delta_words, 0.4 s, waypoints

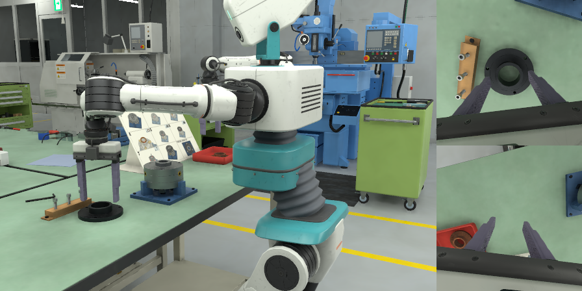R -31 277 1697, 0 100 0, -77 0 -64, 64. L -354 401 1241, 0 100 -1, 99 0 -13, 88. Base. Camera 1256, 0 20 98, 100 0 0

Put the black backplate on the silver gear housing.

R right 0 tipaway 0 open 1 L down 28 tipaway 0 B500500500
